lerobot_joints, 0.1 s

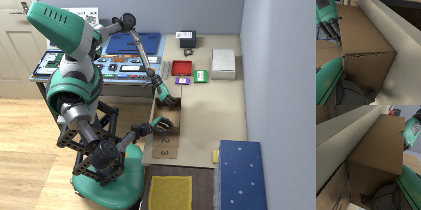R joints 69 56 -115 117 -40 -36 38, 449 -100 838, 87 -7 -49, 7 100 -2, 0, tips 15 40 124, 25 53 126, 4 52 124, -14 50 122, -28 49 109. L joints 89 52 -129 109 -37 -13 55, 471 111 824, 71 -4 -70, 6 100 1, 4, tips 15 -39 123, 21 -58 125, 4 -59 125, -12 -60 121, -28 -59 109. Torso joints 301. Base. Camera 506 -1159 2170, -7 68 -73, 100 1 -9
{"right_j1.pos": 68.8, "right_j2.pos": 55.9, "right_j3.pos": -115.1, "right_j4.pos": 117.4, "right_j5.pos": -39.9, "right_j6.pos": -35.7, "right_j7.pos": 38.0, "right_grip.pos": 0, "right_thumb_x.pos": 15.3, "right_thumb_y.pos": 40.0, "right_thumb_z.pos": 123.9, "right_index_x.pos": 25.4, "right_index_y.pos": 52.7, "right_index_z.pos": 125.9, "right_middle_x.pos": 4.0, "right_middle_y.pos": 51.5, "right_middle_z.pos": 124.4, "right_ring_x.pos": -13.6, "right_ring_y.pos": 50.2, "right_ring_z.pos": 122.1, "right_little_x.pos": -28.0, "right_little_y.pos": 49.5, "right_little_z.pos": 108.7, "left_j1.pos": 88.5, "left_j2.pos": 52.5, "left_j3.pos": -129.0, "left_j4.pos": 109.3, "left_j5.pos": -36.5, "left_j6.pos": -13.1, "left_j7.pos": 55.1, "left_grip.pos": 5, "left_thumb_x.pos": 15.4, "left_thumb_y.pos": -39.0, "left_thumb_z.pos": 122.7, "left_index_x.pos": 21.0, "left_index_y.pos": -58.3, "left_index_z.pos": 124.7, "left_middle_x.pos": 4.0, "left_middle_y.pos": -58.6, "left_middle_z.pos": 124.9, "left_ring_x.pos": -12.3, "left_ring_y.pos": -59.5, "left_ring_z.pos": 121.2, "left_little_x.pos": -27.9, "left_little_y.pos": -59.4, "left_little_z.pos": 108.9, "t1.pos": 301.0, "forward.pos": 0.0, "left.pos": 0.0, "turn_left.pos": 0.0}

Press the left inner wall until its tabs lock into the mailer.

{"right_j1.pos": 68.7, "right_j2.pos": 55.7, "right_j3.pos": -115.0, "right_j4.pos": 117.1, "right_j5.pos": -40.6, "right_j6.pos": -35.4, "right_j7.pos": 38.3, "right_grip.pos": 0, "right_thumb_x.pos": 14.7, "right_thumb_y.pos": 69.3, "right_thumb_z.pos": 109.5, "right_index_x.pos": 19.9, "right_index_y.pos": 39.7, "right_index_z.pos": 119.9, "right_middle_x.pos": 4.1, "right_middle_y.pos": 44.3, "right_middle_z.pos": 120.4, "right_ring_x.pos": -12.3, "right_ring_y.pos": 45.0, "right_ring_z.pos": 119.7, "right_little_x.pos": -28.0, "right_little_y.pos": 49.5, "right_little_z.pos": 108.7, "left_j1.pos": 82.5, "left_j2.pos": 53.6, "left_j3.pos": -124.2, "left_j4.pos": 107.7, "left_j5.pos": -42.5, "left_j6.pos": -13.5, "left_j7.pos": 55.8, "left_grip.pos": 0, "left_thumb_x.pos": 16.5, "left_thumb_y.pos": -52.0, "left_thumb_z.pos": 117.7, "left_index_x.pos": 20.6, "left_index_y.pos": -50.6, "left_index_z.pos": 121.8, "left_middle_x.pos": 4.2, "left_middle_y.pos": -52.0, "left_middle_z.pos": 122.3, "left_ring_x.pos": -12.0, "left_ring_y.pos": -57.8, "left_ring_z.pos": 120.2, "left_little_x.pos": -27.9, "left_little_y.pos": -59.6, "left_little_z.pos": 108.3, "t1.pos": 300.3, "forward.pos": 0.0, "left.pos": 0.1, "turn_left.pos": 0.0}
